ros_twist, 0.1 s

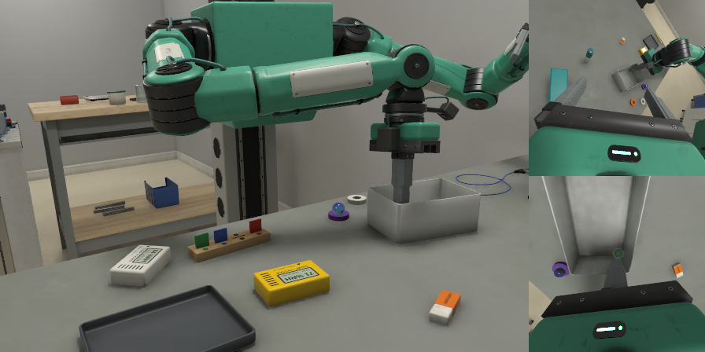R 611 -1 76, 14 -11 -98, 99 11 12, 0. L 610 334 271, 33 -74 -59, -69 -62 39, 110. Camera 1173 -494 312, -89 38 -26, 41 91 -4

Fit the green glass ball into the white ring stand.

right_twist: {linear: {x: 0.016, y: -0.010, z: -0.094}, angular: {x: 0.00, y: 0.00, z: 0.00}}
right_gripper: {position: 0.000}
left_twist: {linear: {x: 0.000, y: 0.000, z: 0.000}, angular: {x: 0.00, y: 0.00, z: 0.00}}
left_gripper: {position: 0.110}
